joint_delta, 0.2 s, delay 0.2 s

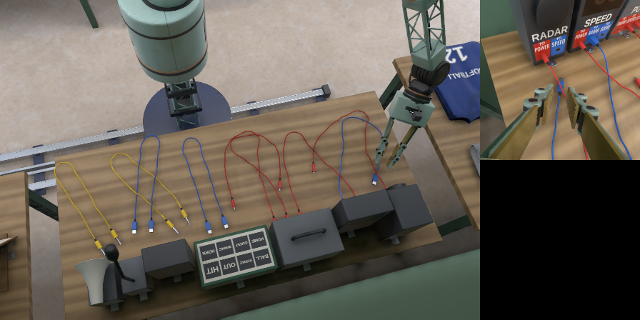R joints 33 70 80 122 -49 -42, 659 -676 73, -37 -53 -77, -82 57 0, 29. Torso joints 286. Base. Camera -7 -1043 1302, 12 37 -92, 97 -25 2

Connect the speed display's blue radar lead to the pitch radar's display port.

R481524483508495513500 B500500500
